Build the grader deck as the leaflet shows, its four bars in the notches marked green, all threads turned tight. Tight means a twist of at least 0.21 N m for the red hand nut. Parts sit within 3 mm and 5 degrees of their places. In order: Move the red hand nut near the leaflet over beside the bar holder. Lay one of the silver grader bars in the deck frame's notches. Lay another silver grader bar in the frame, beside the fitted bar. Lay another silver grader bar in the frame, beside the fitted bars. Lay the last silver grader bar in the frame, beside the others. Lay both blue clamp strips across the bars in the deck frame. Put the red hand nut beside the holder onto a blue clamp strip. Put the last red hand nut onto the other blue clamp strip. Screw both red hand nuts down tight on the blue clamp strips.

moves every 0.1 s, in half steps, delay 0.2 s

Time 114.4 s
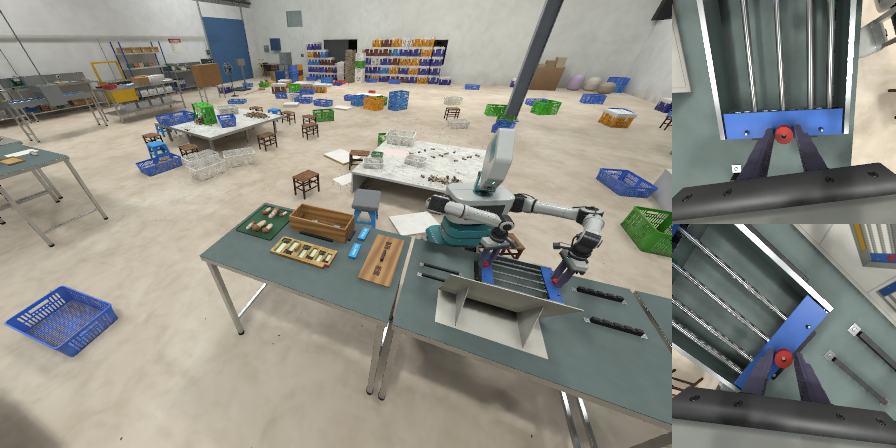C536 R690733476500600500403500476039e618653496 L760733445500600500521500598039e811675500

R500500500500388500500 L500500500500386500500
R500500500500386500500 L500500500500388500500
R501502498500386500500e495522490 L500502500500388500500
R500502500502388501500 L500500500500388500500
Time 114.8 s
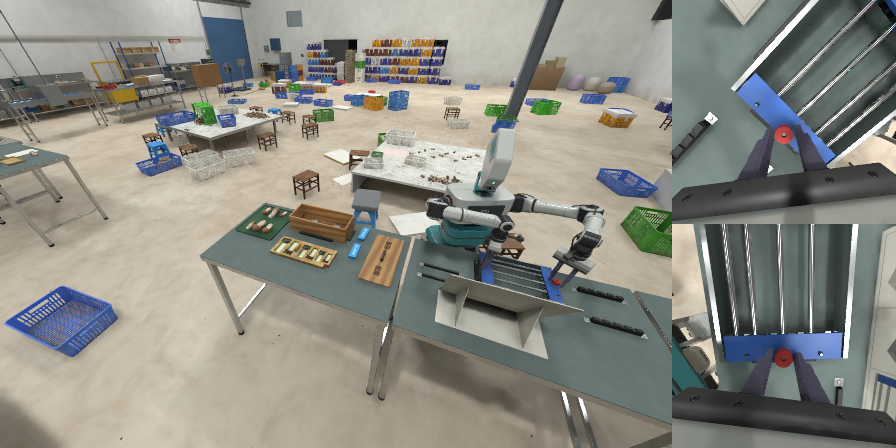C536 R690733476500600500453500411039e617659493 L760733445500600500440500580039e811672500

R500500500502388501500 L499498502500386500500
R500500500500388500500 L500500500500386500500
R500500500500388500500e497518495 L500500500500388500500e497486503
R500500500500386500500 L500500500500388500500
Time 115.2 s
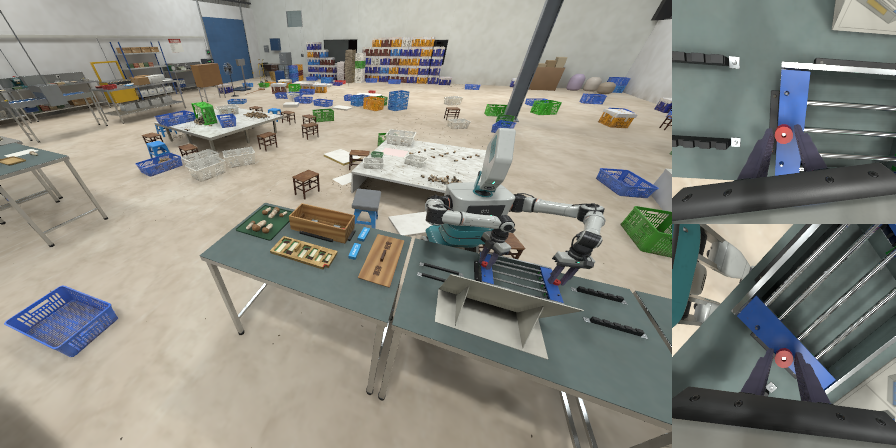C536 R690733476500600500536500407039e616664491 L760733445500600500400500509039e811671501

R500500500500386500500 L500498500500388500500
R500500500502388501500 L500500500500388500500
R500500500502388501500e502514494 L500500500500386500500
R500500500500388500500 L500500500500386500500
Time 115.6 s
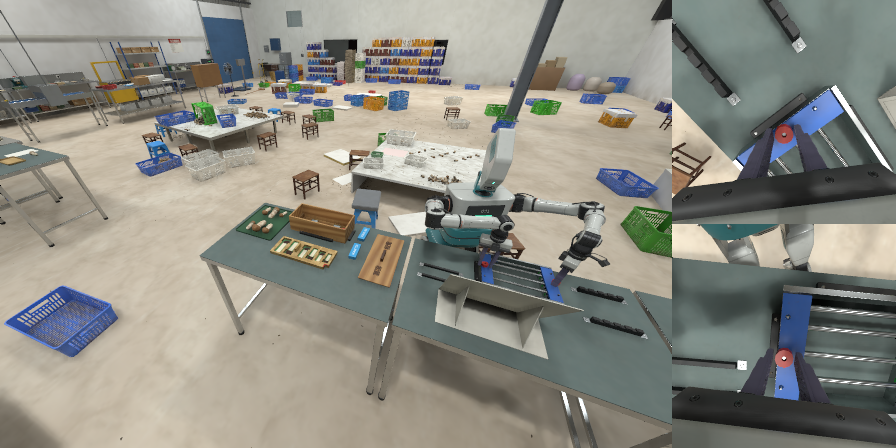C536 R690733476500600500589500455039e616669489 L760733446500600500420500440039e811668501

R500500500500388500500 L500500500503388500500e492484501
R500500500500412500481 L500500500502412501481
R500500500500456500500 L500500500500456500500
hold
